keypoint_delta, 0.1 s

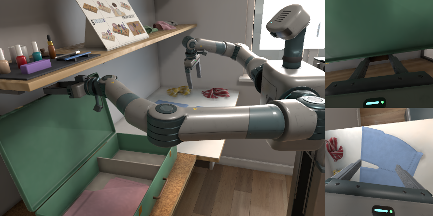R 178 458 1542, 13 97 22, -49 26 -83, 128. L -454 275 963, -95 5 31, -31 0 -95, 70. Base. Camera 738, -2 38 93, 100 7 0

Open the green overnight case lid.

R499500500502500499501500500 L492505502502498502495499491
